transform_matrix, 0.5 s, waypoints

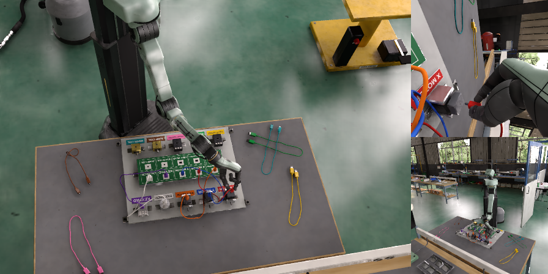R 802 -155 915, 60 -43 -67, 61 79 4, 2, tips 21 40 149, 21 69 151, 8 54 77, -14 52 68. Base. Camera 1108 -893 2754, -27 40 -87, 74 67 8
matrix: -0.509 0.614 0.603 0.802 0.437 0.788 -0.434 -0.155 -0.742 0.043 -0.669 0.915; gripper: 0.002; thumb: 0.021 0.040 0.149; index: 0.021 0.069 0.151; middle: 0.008 0.054 0.077; ring: -0.014 0.052 0.068
base: 0.000 0.000 0.000

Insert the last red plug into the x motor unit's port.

matrix: -0.516 0.615 0.596 0.803 0.430 0.788 -0.440 -0.155 -0.741 0.029 -0.671 0.904; gripper: 0.000; thumb: 0.022 0.048 0.147; index: 0.022 0.061 0.148
